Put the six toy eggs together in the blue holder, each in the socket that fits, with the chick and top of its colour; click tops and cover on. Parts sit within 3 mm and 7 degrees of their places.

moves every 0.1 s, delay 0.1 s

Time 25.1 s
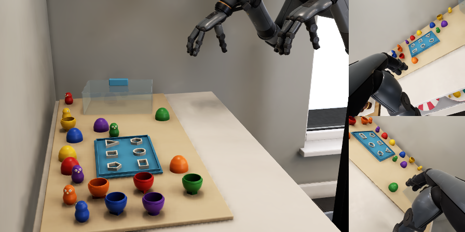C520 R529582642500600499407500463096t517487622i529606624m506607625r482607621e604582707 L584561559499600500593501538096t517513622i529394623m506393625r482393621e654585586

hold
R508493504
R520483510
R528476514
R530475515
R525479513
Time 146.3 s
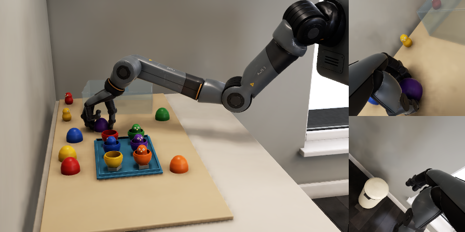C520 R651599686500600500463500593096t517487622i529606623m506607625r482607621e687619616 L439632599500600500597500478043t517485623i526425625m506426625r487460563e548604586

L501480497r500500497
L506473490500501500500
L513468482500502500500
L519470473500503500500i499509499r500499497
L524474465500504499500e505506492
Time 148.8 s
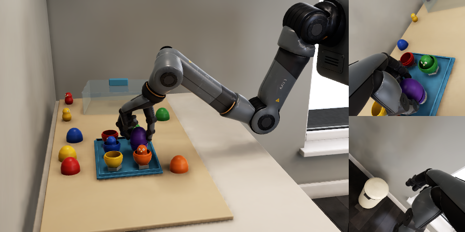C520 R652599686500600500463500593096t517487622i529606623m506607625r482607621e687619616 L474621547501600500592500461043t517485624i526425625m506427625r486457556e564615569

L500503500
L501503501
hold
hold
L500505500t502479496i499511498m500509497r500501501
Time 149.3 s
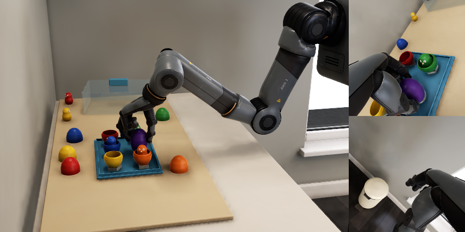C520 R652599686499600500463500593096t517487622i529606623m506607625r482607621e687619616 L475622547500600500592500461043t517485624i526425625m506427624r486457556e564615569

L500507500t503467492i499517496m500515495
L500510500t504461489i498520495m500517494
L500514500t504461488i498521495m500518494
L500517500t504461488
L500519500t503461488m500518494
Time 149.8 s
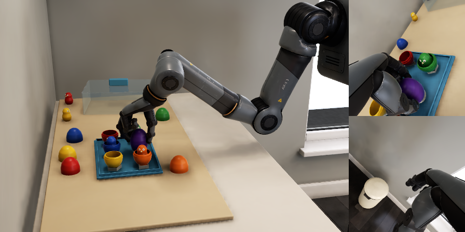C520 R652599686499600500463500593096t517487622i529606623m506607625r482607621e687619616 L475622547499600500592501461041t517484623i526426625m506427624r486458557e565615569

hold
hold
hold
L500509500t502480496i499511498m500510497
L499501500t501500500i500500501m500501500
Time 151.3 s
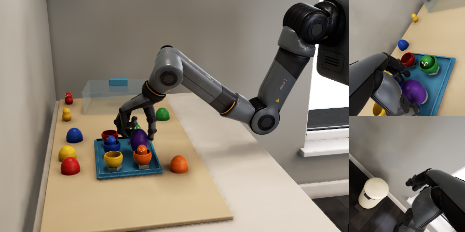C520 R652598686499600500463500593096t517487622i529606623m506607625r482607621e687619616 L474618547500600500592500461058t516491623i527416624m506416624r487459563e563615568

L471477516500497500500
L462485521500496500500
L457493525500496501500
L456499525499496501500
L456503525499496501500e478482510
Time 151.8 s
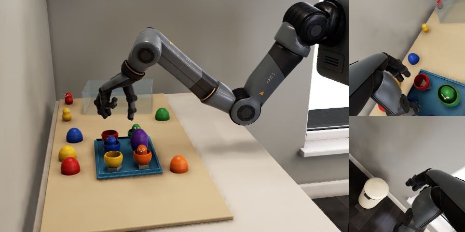C520 R651599686499600500463500593096t517487622i529606623m506607625r482607621e687619616 L458608557501600501594500465058t516491623i527416625m506416624r487460566e548607569

L456505525500496501500
L456508525500496501500
L457511524500496501500
L461513522500496502500
L467515519500496502500
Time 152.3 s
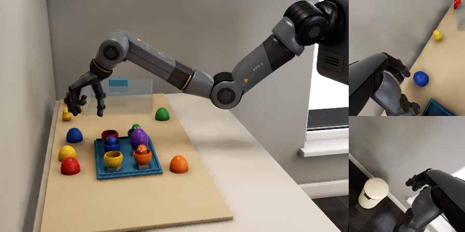C520 R652599686499600500463500593096t517487622i529606623m506607625r482607621e687619616 L433611570501600500596499473058t516491623i527416625m506416624r487460566e536595573

L476517514500497501500
L486517509500498501500
L494511504
hold
L500501500
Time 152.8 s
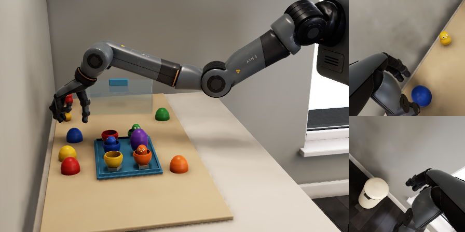C520 R651599686499600500463500593096t517487622i529606623m506607625r482607621e687619616 L422618577501600500597499477058t516491623i527416625m506416624r487460566e531589575

hold
L500502500
L500511500
L500521500
L500526500
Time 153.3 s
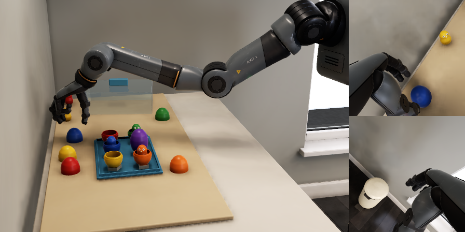C520 R652599686499600500463500593096t517487622i529606623m506607625r482607621e687619616 L422622577500600500597500477058t516491623i527416625m506416624r487460566e531590574

L500525500
L501520500
L501513500
L500506500
hold
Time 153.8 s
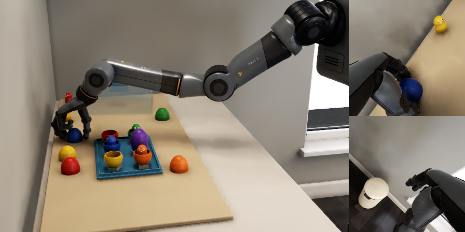C520 R651599686500600500463500593096t517487622i529606623m506607625r482607621e687619616 L422632577500600500597500477058t516491623i527416625m506416624r487460566e533591574

hold
hold
Lt500494500i500504499m500505500
hold
Li500505500
Lt500496500i500505500m500505500
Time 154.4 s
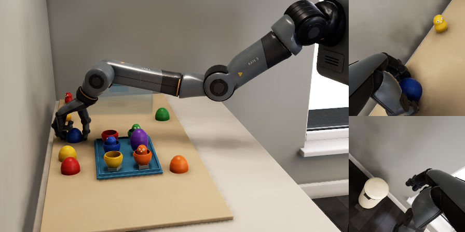C520 R652599686500600500463500593096t517487622i529606623m506607625r482607621e687619616 L422632577500600500597500477050t516486623i527419624m506420624r487460566e532591574

Lt500496500i500505500
Lt500501500i500500501m500504500
Lt501500500i500500501m500499500
Lt501493500i500503500m500502500r500500499
Lt501486499i500507499m500504499r500500497
Lt501483497i499508498m500507498
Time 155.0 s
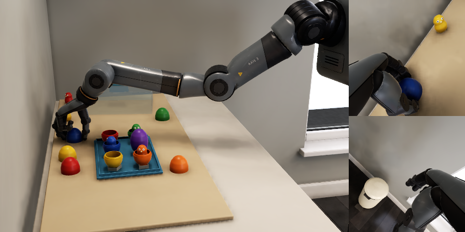C520 R652599686500600500463500593096t517487622i529606623m506607625r482607621e687619616 L422632577500600500597500477044t517484624i526422625m506423624r487460565e532591574

Lt501485497r500500497
L500498500t501484497i499510498m500509498r500500497
L501492499i499510499
L501484499r500500497
L505478495r500500497
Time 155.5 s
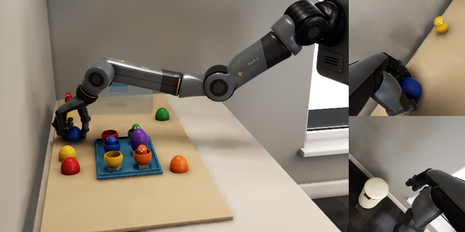C520 R651599686500600500463500593096t517487622i529606623m506607625r482607621e687619616 L422630577500600500597500477043t516483623i526423625m506424624r487460561e532591574

L511473489
L518473482r500499497
L525476476
L530481471e514516495
L532486469r500499499
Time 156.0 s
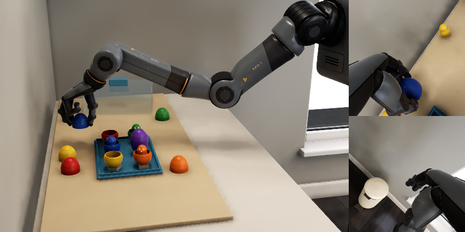C520 R652599686500600500463500593096t517487622i529606623m506607625r482607621e687619616 L431617568499600500597501477043t516483623i526423625m506424624r487459557e536596572

L533491468
L533495467
L532498468
L530500470
L524503476
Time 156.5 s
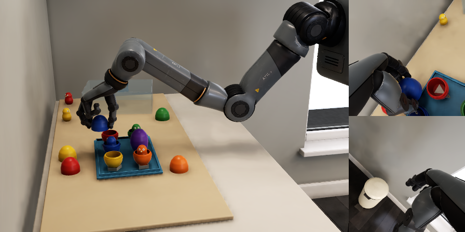C520 R652599686500600500463500593096t517487622i529606623m506607625r482607621e687619616 L449613550499600500597501477043t516483623i526423625m506424624r487458557e545605567

L517506483
L511506489
hold
hold
L500500500
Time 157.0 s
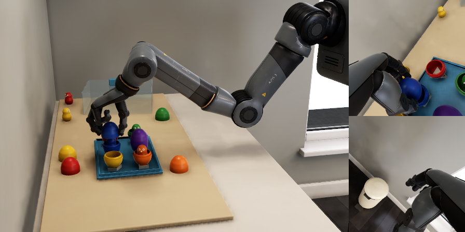C520 R652599686500600500463500593096t517487622i529606623m506607625r482607621e687619616 L455615544500600500597500477043t516483623i526423625m506424624r487458557e550608564

hold
L501503500
L501508500
L501511499
L501512499
L500510500
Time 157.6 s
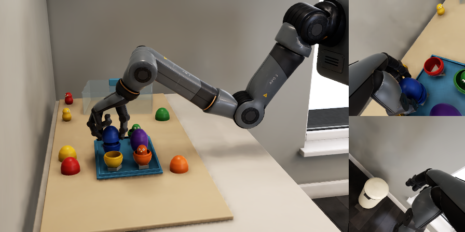C520 R652599686500600500463500593096t517487622i529606623m506607625r482607621e687619616 L456619543500600500597500477043t516483623i526423625m506424624r487458557e552609565

L500507500
L500506500
L500505500
hold
hold
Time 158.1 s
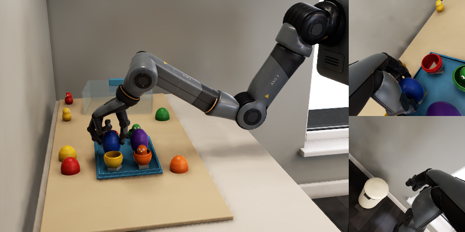C520 R652599686499600500463500593096t517487622i529606623m506607625r482607621e687619616 L456622543500600500597500477043t516483623i526423625m506424624r487458557e553610565

hold
L500505500t502474494i499514498m500512497
L500507500t503463489i499519496m500518495
L500510500t504463488i499520495r500499500
L500514500t504462488m500519494
L500517500
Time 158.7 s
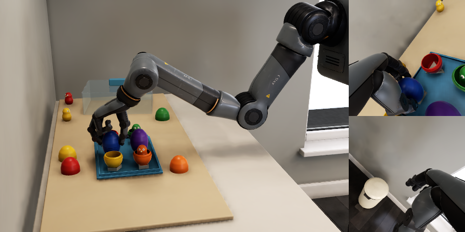C520 R652599686499600500463500593096t517487622i529606623m506607625r482607621e687619616 L456622543499600500597501477041t516482623i526424624m506425624r486457556e553610565

L500519500
L500519500
hold
hold
L500509500t502480496i499510499m500509498
L500501500t500499500i500500501m500501500
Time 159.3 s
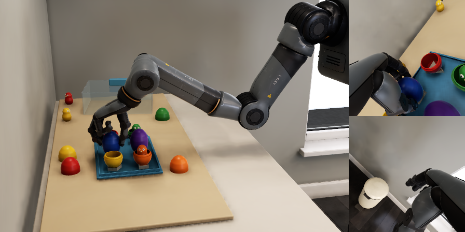C520 R653599686499600500463500593096t517487622i529606623m506607625r482607621e688619616 L456623543498600500597502477041t515482623i526424624m506425624r486457557e554610565

L499500500t500501500i500499500m500499500
Lt500501500i500499500m500499500
Lt500501500i500498500m500498500
Lt500502500i500498500m500498500
Lt501508500i501493500m500492501r500501504
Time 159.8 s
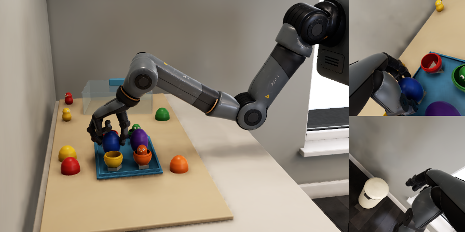C520 R652599686499600500463500593096t517487622i529606623m506607625r482607621e687619616 L456622543500600500597500477047t515485623i526421625m506422624r486457557e553610564

L500498500t501506500r500501505
L500489500t501504500i500496500m500496500r500501505
L501480502i500501500r500501505
L505476511t501499500m500501500r500501505e494497508
L509477522500502500500r500501504
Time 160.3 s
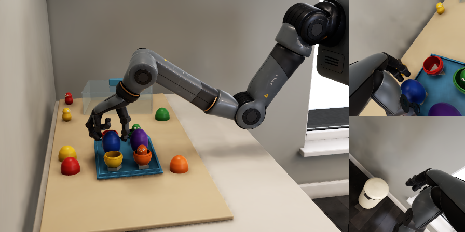C520 R651598686500600500463500593096t517487622i529606623m506607625r482607621e687619616 L456618544500600500597500477059t516491623i527415625m506416624r487458562e552609564

L513485535500503500500
L517493544500503500500
L519498548500503500500
L519501548500503499500
L519502548500503499500
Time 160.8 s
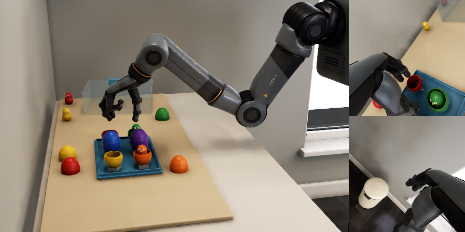C520 R652599686500600500463500593096t517487622i529606623m506607625r482607621e687619616 L464611563499600500596501473057t517490623i527417625m506416625r487459566e557612574

L519502548500503500500
L519502547500503500500
L519502547500503499500
L519503547501503499500
L519504548501503500500
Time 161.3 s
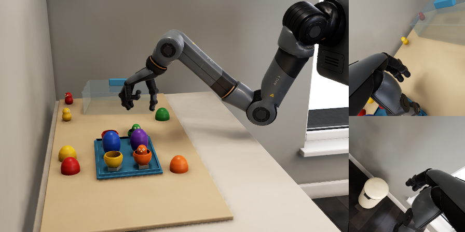C520 R652599686500600500463500593096t517487622i529606623m506607625r482607621e687619616 L475612589500600499595500468057t517490623i527417625m506416625r487459566e568614585

L519505548500503500500
L519506547500503500500e517502503
L517507543500503500500e511505489
L515509536e506506483
L512510528501502499500e503505484
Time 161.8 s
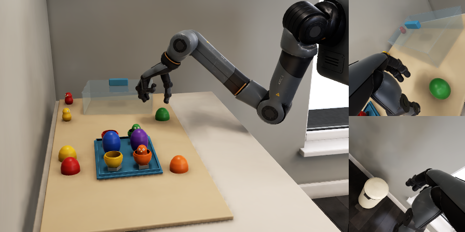C520 R652599686500600500463500593096t517487622i529606623m506607625r482607621e687619616 L486615617499600499593500463057t517490623i527417625m506416625r487459566e579616587

L508511520e501504486
L504507510500501500500e500502491
hold
hold
hold
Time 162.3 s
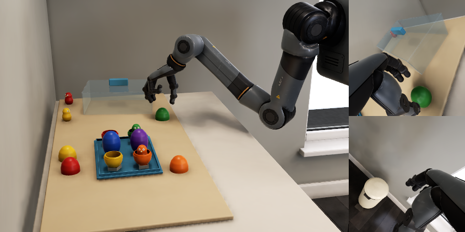C520 R652599686500600500463500593096t517487622i529606623m506607625r482607621e687619616 L489619624500600499592500461057t517490623i527417625m506416625r487459566e579617583

hold
L500511499500495500500e503503492
L500521499500491500500e505504484
L500526499500494500500e504504479
L500525499e502504478
